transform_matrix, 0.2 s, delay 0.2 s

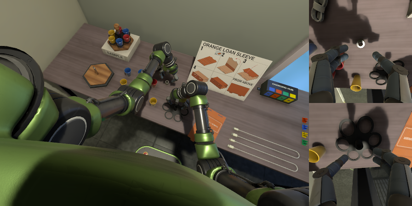R 448 8 923, 0 -6 -100, 2 -100 6, 57, tips 0 -38 146, 12 37 146, -12 37 146. L 619 118 898, 1 6 -100, -19 -98 -6, 57, tips 0 37 146, 12 -36 147, -12 -36 147. Base. Camera 89 20 1728, 37 13 -92, 34 -94 0
right matrix: 1.000 0.018 0.000 0.448 0.018 -0.998 -0.061 0.008 -0.001 0.061 -0.998 0.923; gripper: 0.057; thumb: 0.000 -0.038 0.146; index: 0.012 0.037 0.146; middle: -0.012 0.037 0.146
left matrix: 0.982 -0.189 0.008 0.619 -0.190 -0.980 0.060 0.118 -0.003 -0.060 -0.998 0.898; gripper: 0.057; thumb: 0.000 0.037 0.146; index: 0.012 -0.036 0.147; middle: -0.012 -0.036 0.147
base: 0.000 0.000 0.000

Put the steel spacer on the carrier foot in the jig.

right matrix: 1.000 0.018 0.000 0.447 0.018 -0.998 -0.061 0.009 -0.001 0.061 -0.998 0.916; gripper: 0.058; thumb: 0.000 -0.037 0.145
left matrix: 0.982 -0.190 0.007 0.618 -0.190 -0.980 0.060 0.118 -0.005 -0.060 -0.998 0.891; thumb: 0.000 0.038 0.146; index: 0.012 -0.037 0.147; middle: -0.012 -0.037 0.147
